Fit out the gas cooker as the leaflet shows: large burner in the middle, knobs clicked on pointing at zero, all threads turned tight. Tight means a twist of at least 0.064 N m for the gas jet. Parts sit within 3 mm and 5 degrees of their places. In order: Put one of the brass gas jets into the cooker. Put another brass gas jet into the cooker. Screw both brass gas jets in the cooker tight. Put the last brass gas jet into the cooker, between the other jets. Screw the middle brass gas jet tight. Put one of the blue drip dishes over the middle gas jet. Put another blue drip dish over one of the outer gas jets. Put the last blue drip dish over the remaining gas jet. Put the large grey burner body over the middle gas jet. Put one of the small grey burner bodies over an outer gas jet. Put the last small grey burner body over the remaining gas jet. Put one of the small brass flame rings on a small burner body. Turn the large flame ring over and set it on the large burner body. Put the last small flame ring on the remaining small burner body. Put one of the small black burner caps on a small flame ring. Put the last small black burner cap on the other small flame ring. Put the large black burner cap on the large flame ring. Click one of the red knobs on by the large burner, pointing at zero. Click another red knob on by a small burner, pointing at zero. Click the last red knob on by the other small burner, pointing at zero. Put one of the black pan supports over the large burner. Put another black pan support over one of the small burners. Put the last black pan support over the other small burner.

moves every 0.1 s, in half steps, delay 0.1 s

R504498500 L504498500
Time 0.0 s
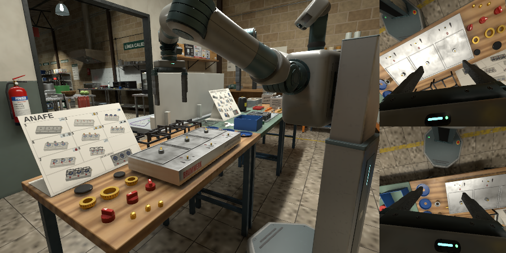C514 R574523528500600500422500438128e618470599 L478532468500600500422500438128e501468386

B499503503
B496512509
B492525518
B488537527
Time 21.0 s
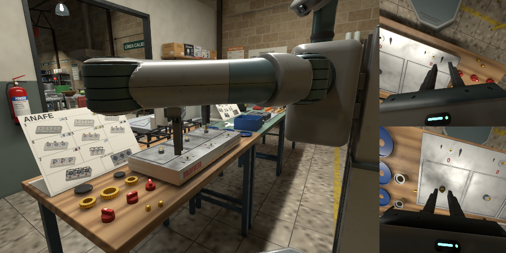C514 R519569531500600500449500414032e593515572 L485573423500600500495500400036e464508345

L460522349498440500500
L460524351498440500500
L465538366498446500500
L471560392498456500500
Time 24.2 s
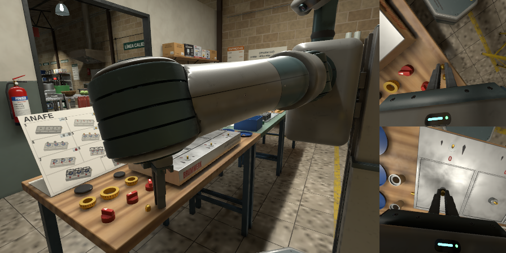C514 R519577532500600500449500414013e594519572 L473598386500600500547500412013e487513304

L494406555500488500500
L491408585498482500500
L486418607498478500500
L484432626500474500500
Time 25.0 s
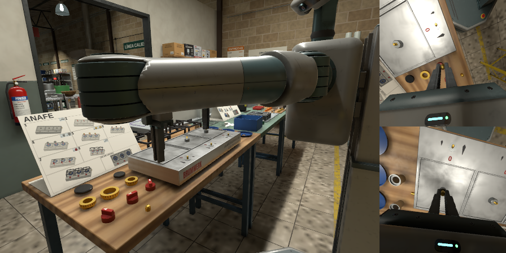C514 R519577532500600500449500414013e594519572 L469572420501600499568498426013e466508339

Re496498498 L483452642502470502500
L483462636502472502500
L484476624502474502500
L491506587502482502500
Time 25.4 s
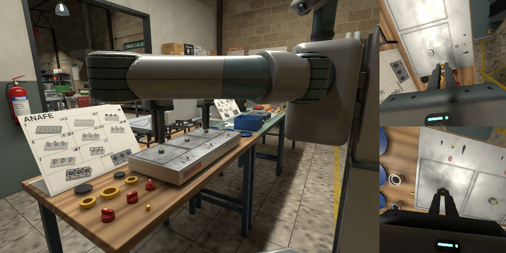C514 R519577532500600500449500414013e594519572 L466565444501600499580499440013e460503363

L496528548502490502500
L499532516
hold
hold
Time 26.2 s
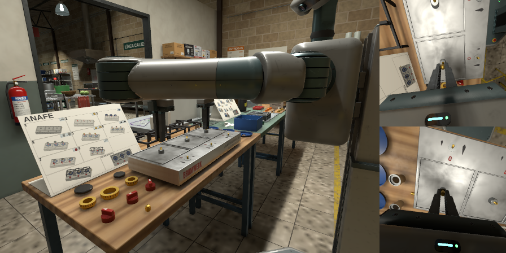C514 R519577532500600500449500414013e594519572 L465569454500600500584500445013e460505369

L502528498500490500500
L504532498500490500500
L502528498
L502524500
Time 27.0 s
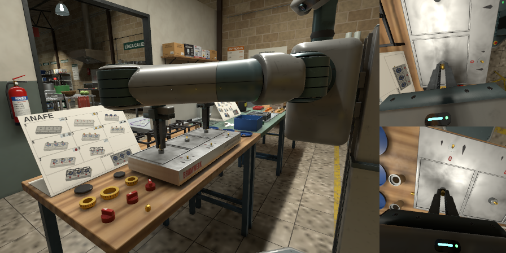C514 R519577532500600500449500414013e594519572 L465577453500600499586499449013e460509369

R502498500500540500500 L502502502500546500500
R502498500500582500500 L502502502500594500500
R502498500500612500500 L502502502500630500500e498498504
R502498500500620500500 L502502502502642500500
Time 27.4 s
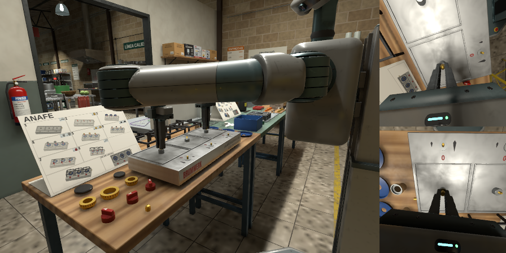C514 R519577532500600500420500439013e594520572 L465577453500600499557499418013e460510369

R502498500500622500500 L502502500502644500500
R502498500500622500500e496500496 L502502500500644500500
R502498500500622500500 L502502500500644500500
R500498500500622500500 L502502500500644500500
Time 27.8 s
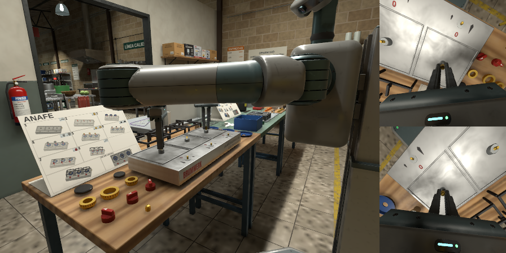C514 R519577532500600500400500500013e594521572 L465577453500600500485500401013e460509369

R500498500500620500500 L502502500500640500500
R500498500500618500500 L502502500500638500500e498498504
R500498500500616500500 L502502500500636500500
R500498500500616500500 L502500500500636500500
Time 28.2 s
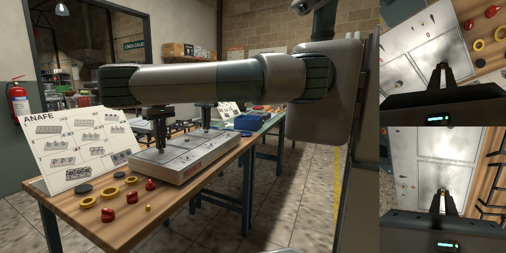C514 R520577532500600500431500573013e594523572 L465577453500600500411500455013e460509369

R500498500500616500500 L502500500500636500500
R500498500500616500500 L502500500500636500500
R498498500500616500500 L502500500500636500500e500502500
R498498502500616500500 L502500500500636500500
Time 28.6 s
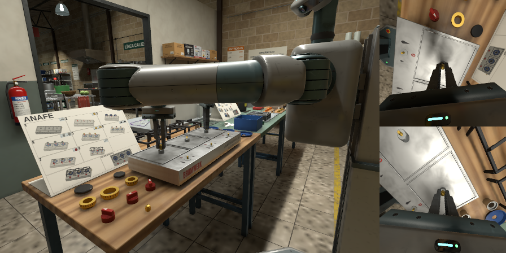C514 R520577532500600500495500600013e593524572 L466577453500600500406500535013e460509368

R498498502500618500500e496492498 L502500500500636500500
R498498502500618500500e498482502 L502500500500636500500e498498502
R498498502500618500500 L500500500500636500500
R498498502500616500500 L500500500500636500500
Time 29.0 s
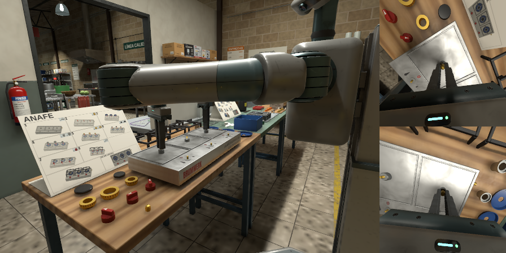C514 R520577532500600500561500579013e593522572 L466577453500600500462500593013e460509368

R498498502500616500500 L500500500500634500500
R498498502500616500500e494506496 L500500500500634500500e500498504
R500498504500616500500 L500500500500636500500
R500498504500616500500 L500500500500636500500
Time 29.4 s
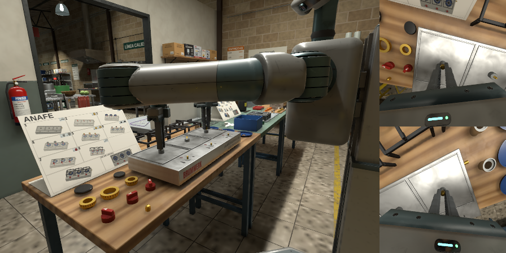C514 R520577532500600500598500521013e593523572 L466577453501600500542500591013e460509369

R500498504500618500500 L500500500500636500500
R500498504500620500500e500508498 L500500500500638500500e500498504
R500498504500608500500 L500500500500626500500
R500498504500572500500 L500500502500584500500
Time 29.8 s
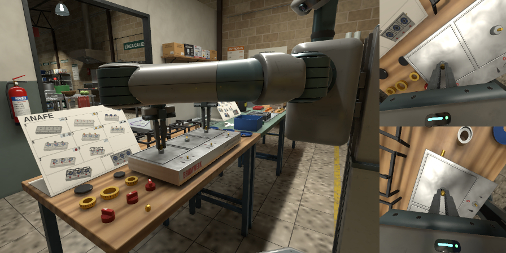C514 R519577532500600500588500452013e593524571 L466577453500600500595500531013e460508369

L502500502500540500500
hold
hold
hold
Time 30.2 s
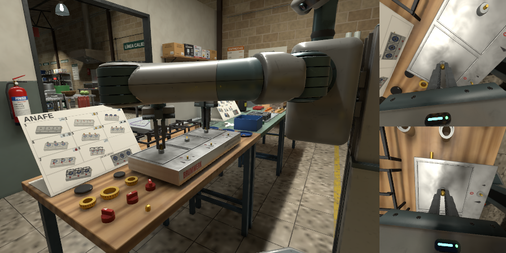C514 R519577532500600499580500440013e593525571 L466577453500600499599500514013e460508369

R502498504502500500511 L502500502500500500511
hold
hold
L502496498
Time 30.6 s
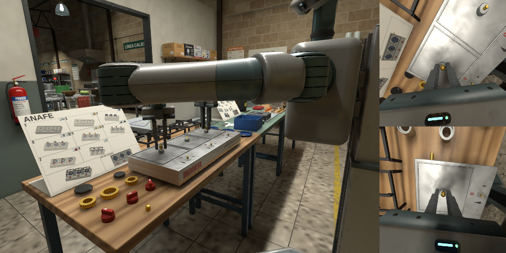C514 R519577533500600500579500439024e593525571 L466578454500600499599500514024e460508369

R502498496500486500500e498484502 L502496498500486500500
R502498496500444500500e503446510 L502496498500444500500
R502498500500402500500e503440510 L502498500500402500500
R502496502500374500500 L502498500500374500500
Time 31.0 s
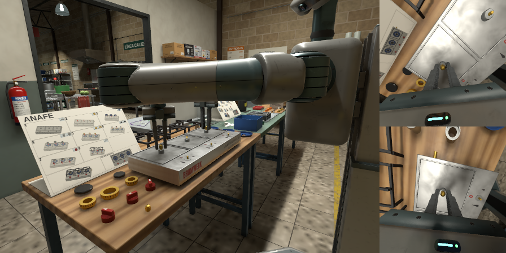C514 R519577532500600500593500464024e593518572 L466577453501600499592500540024e460509369

R502498500498366500500 L502498500500366500500e500502498
R502498500498364500500 L502498500500364500500
R502498500500364500500 L502498500500362502500
R502498500500364500500 L502498500500362502500e498498502
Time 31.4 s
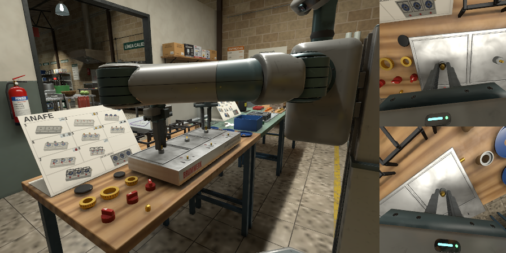C514 R519577532500600500590500543024e594516573 L466577454501600500533500594024e460509368

R502498498500364500500e498492500 L502498498500364500500
R502498498500364500500 L502498498500364500500
R502498500500364502500 L502498498500364500500
R502500500500362502500 L502498500500364500500
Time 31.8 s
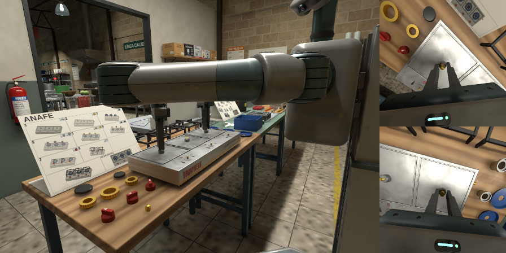C514 R519577532501600500539500592024e593515573 L466577453500600501462500592024e460508368

R502498500500362500500 L502498500500364500500
R502498498500364500500 L502498500500362500500e498500506
R500498498500364500500e496494498 L502498500500362500500
R502498500500364500500 L502498500500364500500
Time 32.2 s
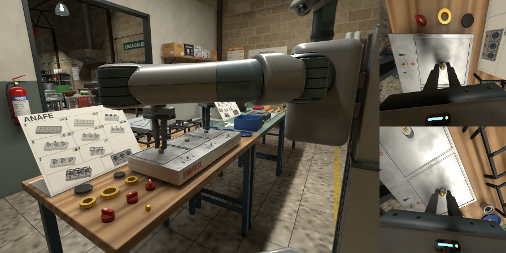C514 R519577532500600500449500586024e594514573 L466577453500600501403499524024e460508368

R502496500500364500500 L502496498500364500500
R502500500500364500500 L502500498500364500500
R502500500500362500500 L502498498500364500500
R502498500500362500500 L502498500500364500500
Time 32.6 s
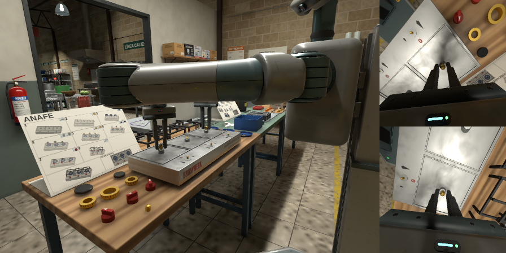C514 R519577532500600500402500520024e594513573 L465577453499600500417499445024e460509368

R502498500500364500500 L502498500500362500500e498500506
R502498498500364500500e496494498 L502498500500362500500
R502498500500364500500 L502498500500364500500
R502496500500364500500 L502496500502364500500
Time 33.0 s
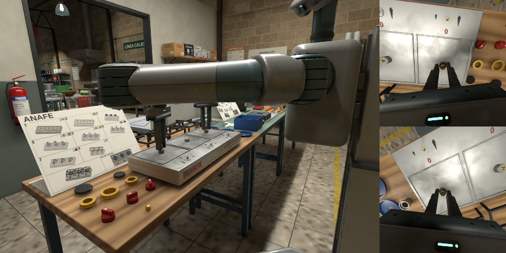C514 R519577532500600500413500450024e594513573 L465577453499600499475499403024e460509369

R502500498500364500500 L502500498502364500500
R502500498500370500500 L502498498500370500500
R502498498500408500500 L502498498500410500500
R502498500500452500476 L502498500500454500476
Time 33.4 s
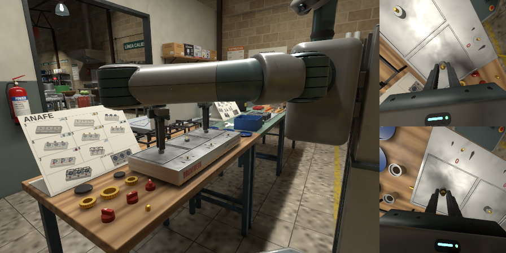C514 R519577532500600500476500403024e594512573 L465577453500600499552499415024e460509369

hold
hold
hold
R502498502502510500500 L502498500500508500500
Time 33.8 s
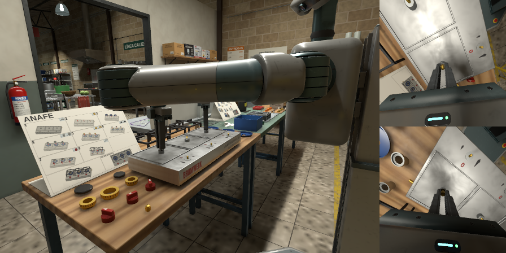C514 R519577532500600499488499401013e594513573 L466577453500600499562499421013e460510369

R502498502502548500500 L502498500500546500500
R502498502502592500500 L502498500500590500500
R502498502500624500500e498498498 L502500500500622500500e498500502
R502498502500636500500 L502500500500632500500
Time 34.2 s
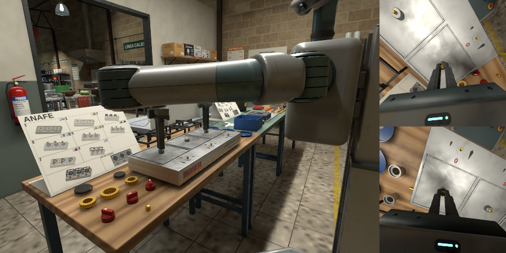C514 R519577532500600500448500415013e594513573 L466577453500600499523499403013e460510369

R502498502500638500500 L502500500500636500500
R502498502500638500500 L502500500500636500500e500500500
R502498500500638500500 L502500500500636500500
R502498500500638500500 L502498500500636500500
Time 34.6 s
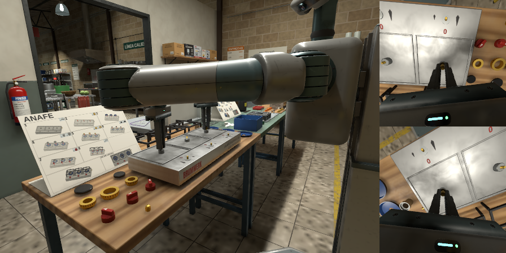C514 R519577532500600500404500471013e594513573 L466577453499600500453500412013e460510369

R500498500500638500500 L502498500500638500500
R500498500500636500500 L502498500500638500500e498498502
R500498500500636500500e496506498 L502498500500638500500
R500498500500636500500 L502498500500636500500
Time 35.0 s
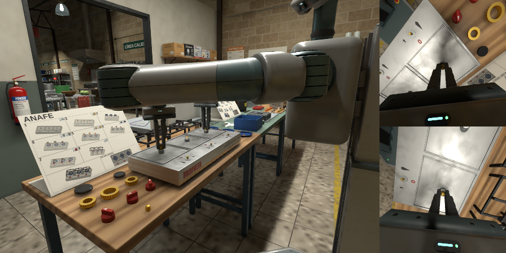C514 R520577532500600500420500560013e594515573 L466577453500600500401500486013e460509368

R500498500500636500500 L502498500500636500500
R500498502500638500500 L502500500500636500500
R500498502500638500500 L502500500500636500500
R500498502500638500500e496500498 L502500500500636500500
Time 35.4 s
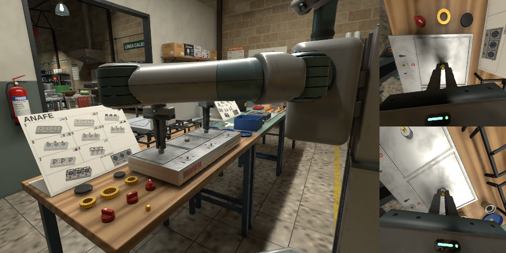C514 R520577532500600500491500600013e594515573 L466577453500600501422500563013e460509368

R500498502500636500500 L502500500500638500500e498496504
R500498502500636500500 L502500500500638500500
R500498502500636500500 L502500500500638500500
R500498502500638500500 L502500500500636500500
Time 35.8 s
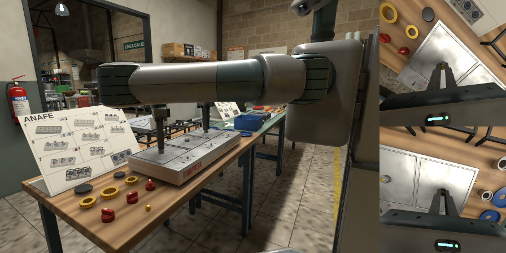C514 R520577532500600500567500574013e594516573 L466577453500600500495500600013e460508368

R500498502500638500500 L502500500500636500500
R500498502500638500500 L502500500500636500500e498496506
R500498502500636500500 L502500500500636500500
R500498502500636500500 L502500500500636500500
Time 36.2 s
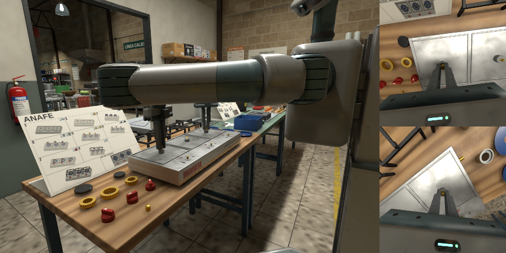C514 R519578532500600500600500500013e594517573 L466577453501600500570500571013e460508369

R500498504500634500500e498502498 L502498500500634500500
R500498504500600500500 L502498500500600500500
R500498504500556500500 L502498500500556500500
hold
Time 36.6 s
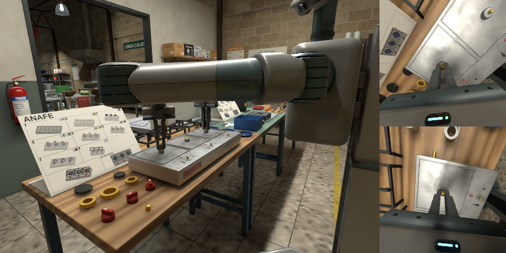C514 R519578532500600500581500441013e594517573 L466577453500600500599500516013e460508369

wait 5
L502500500
hold
hold
R502498502502498500511 L502500498500500500511
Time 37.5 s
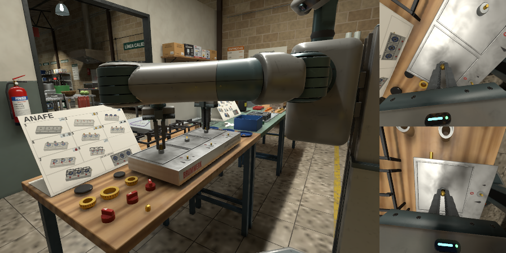C514 R519578532500600499579500439013e594517573 L466577453500600500599500514013e460508369

hold
R502498502
R502498500500500500500
R502496500500484500500 L502496500500482500500
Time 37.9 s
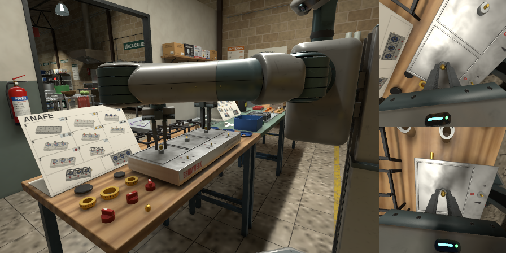C514 R519578532500600500580500440024e594517573 L466578453501600499599500514024e460508369

R502498500500440500500 L502496500500440500500
R502498500500398500500 L502498500500398500500
R502498498500372500500 L502498500500374500500e498498502
R502498498500366500500 L502498500500366500500
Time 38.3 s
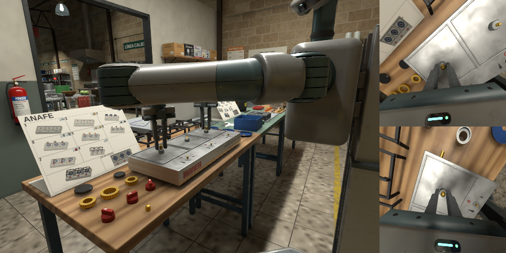C514 R519577532500600500599500485024e594517573 L466578453501600500581499559024e460509368

R502498498500364500500e498490500 L502498500500364502500
R502498500500364500500 L502498500500362500500
R502498500500364502500 L502498498500362500500
R502500500500364500500 L502498498500362500500
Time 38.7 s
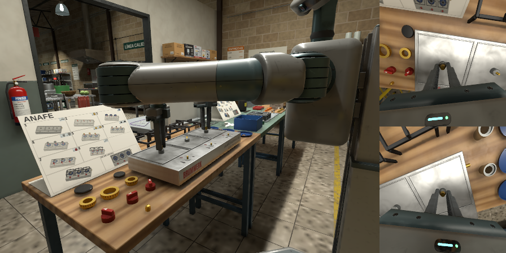C514 R519577532500600500578500562024e594515573 L466578453501600500510499599024e460508368

R502498498500362500500 L502498500500364500500
R502498498500362500500 L502498500500364500500e498498506
R502498500498364500500 L502498500500364500500
R502498500498364500500e500496500 L502498498498364500500
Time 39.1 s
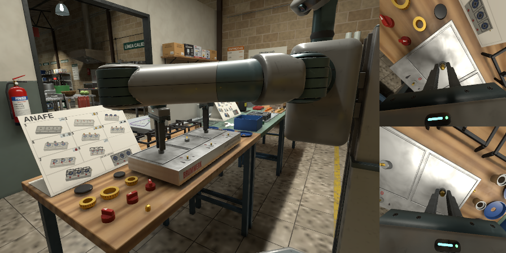C514 R519578532500600500506500600024e594515573 L465578453500600501434500575024e460509368

R502496500500364500500 L502498500500364500500
R502498500500362502500 L502498500500364500500
R502500498500364500500 L502500500500364500500
R502498500500364500500 L502498498500362500500
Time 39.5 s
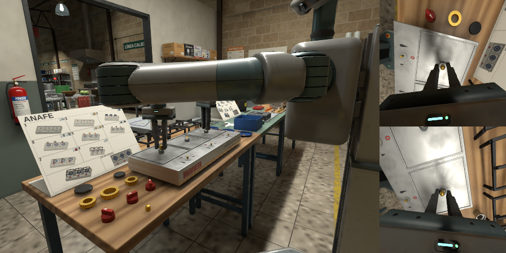C514 R519577532500600500431500572024e594514573 L465578453500600501400500502024e460509368

R502498500500364500500 L502498498500362500500
R502498500500362500500 L502498498500364500500e498500506
R502498500500362500500e498490500 L502498500500364500500
R502498498500364500500 L502498500500364500500
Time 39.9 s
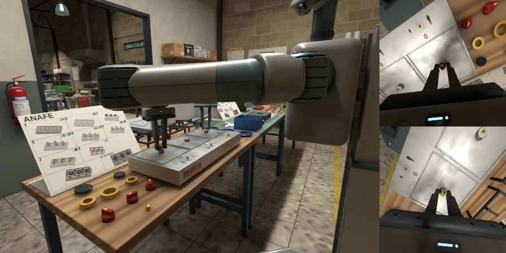C514 R519578532500600500400500497024e594514573 L465578453499600500431499427024e460509368

R502496500500364500500 L502496500500362500500
R502500498500364500500 L504498498500364500500
R502500498500364500500 L502498500500364500500
R502498500500364500500 L502498500500364500500
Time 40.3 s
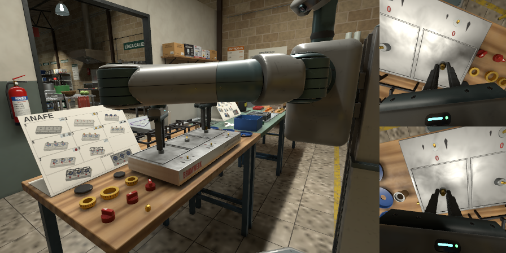C514 R519577532500600500434500425024e594513573 L466578453499600499507499400024e460509369

R502498500500374500500 L502498500500374500500
R502498500500414500500 L502498498500414500500e500502500
R502498498500456500476 L502498498500456500476
hold
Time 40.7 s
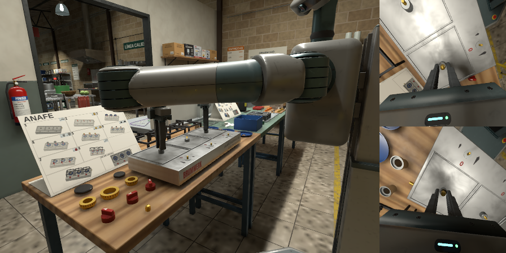C514 R519577532500600499487499401013e594512573 L466577453500600499561499421022e460510369

hold
hold
R502498502502512500500 L502500500500512500500
R502498502502552500500 L502500500500552500500
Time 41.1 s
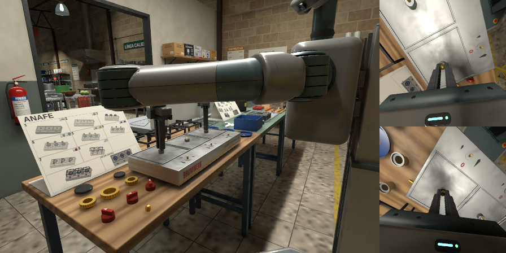C514 R519577532500600499488499401013e594512573 L465577453500600499562499422013e460510369

R502498502502596500500 L502500500500594500500
R502498502500624500500e496504498 L502500500500624500500e500498502
R502500502500634500500 L502500500500634500500
R502500502500636500500 L502500498500638500500
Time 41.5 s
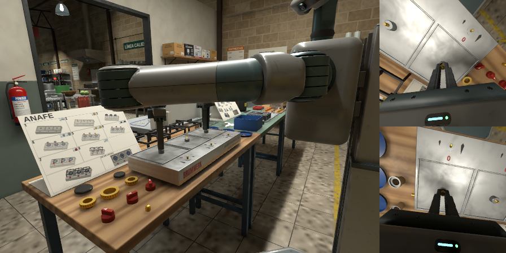C514 R519577532500600500430500429013e594513573 L465577453500600500502500400013e460509369

R502500500500638500500 L502500498500638500500
R502498500500638500500 L502500498500638500500e500498498
R502498500500638500500 L502500498500636500500
R502498500500636500500e494500496 L502500498500636500500
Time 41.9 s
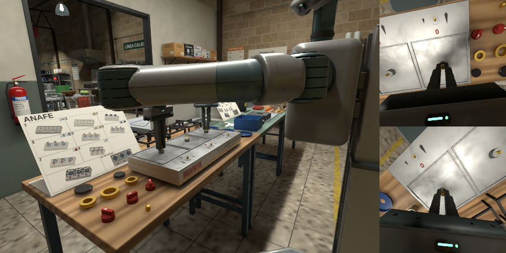C514 R519577532500600500400500494013e594514573 L465577453499600500434500425013e460510368

R500498500500636500500 L502500498500636500500
R500498500500636500500 L502500498500638500500
R500498500500638500500 L502500498500638500500
R500498500500638500500e496506498 L502500498500636500500e500498504
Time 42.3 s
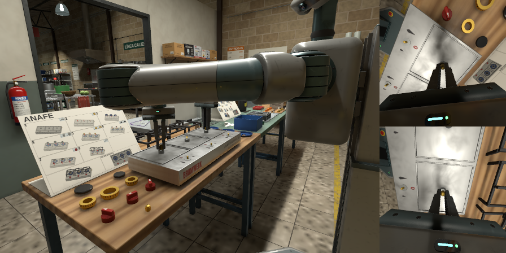C514 R520577532500600500436500577013e594514573 L466577453500600501400500509013e460509368

R500498502500636500500 L502500498500636500500
R500498502500636500500 L502500498500636500500
R500498502500636500500 L502500498500638500500
R500498502500638500500e496500498 L502500498500636500500e502500504
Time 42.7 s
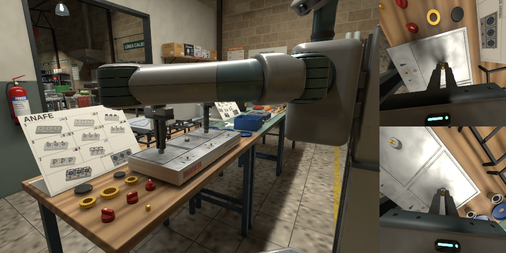C514 R520578532500600500503500600013e594515573 L466578453500600501431500572013e460509368

R498500502500638500500 L502500498500636500500
R498500502500638500500 L502500498500636500500
R498500502500636500500 L502500498500638500500e498496504
R500500502500636500500 L502500498500638500500
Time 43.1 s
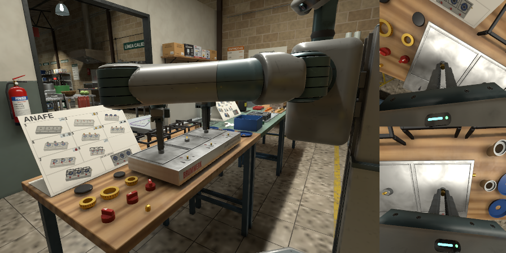C514 R520578532500600500582500557013e594516573 L466578453501600500517500599013e460509368

R500500502500636500500 L502500498500636500500
R500500504500638500500e498502498 L502500498500636500500
R500498504500638500500 L502500500500636500500
R500498504500632500500 L502500500500632500500
